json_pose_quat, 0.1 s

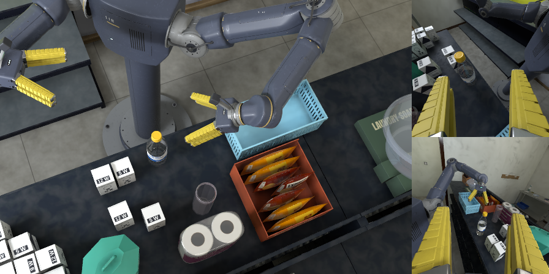R 463 -1 398, -26 95 -15, 96 27 7, 110. L 372 338 230, 18 -80 -56, -97 -24 4, 110. Camera 908 470 1500, -37 -5 -93, -35 93 9
{"right": {"position": [0.463, -0.001, 0.398], "rotation": [0.503, -0.440, -0.619, -0.414], "gripper": 0.110}, "left": {"position": [0.372, 0.338, 0.230], "rotation": [0.299, 0.703, -0.537, 0.358], "gripper": 0.110}}

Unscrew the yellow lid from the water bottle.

{"left": {"position": [0.389, 0.332, 0.211], "rotation": [0.315, 0.690, -0.516, 0.399]}}
